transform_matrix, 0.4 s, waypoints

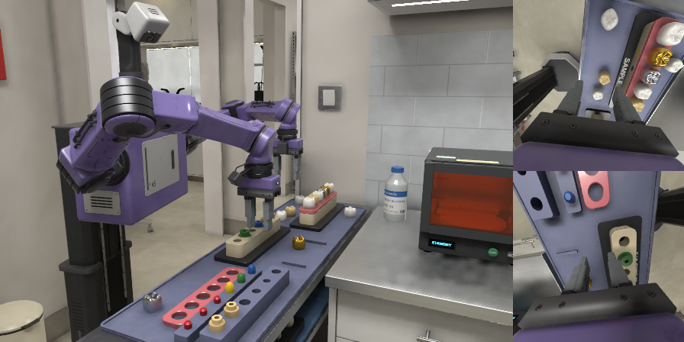R 443 -100 102, 0 1 -100, -98 18 0, 36. L 428 289 138, 0 0 -100, 98 -18 0, 55. Base. Camera 716 -1052 445, -28 94 -21, 96 28 -1
right matrix: -0.178 -0.984 0.003 0.443 -0.984 0.178 0.008 -0.100 -0.008 -0.002 -1.000 0.102; gripper: 0.036
left matrix: 0.180 0.984 0.000 0.428 0.984 -0.180 -0.003 0.289 -0.003 0.001 -1.000 0.138; gripper: 0.055
base: 0.000 0.000 0.000

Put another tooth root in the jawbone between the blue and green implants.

right matrix: -0.179 -0.984 0.000 0.461 -0.984 0.179 0.001 -0.264 -0.001 0.001 -1.000 0.100
left matrix: 0.180 0.984 0.000 0.428 0.984 -0.180 -0.002 0.289 -0.002 0.001 -1.000 0.138
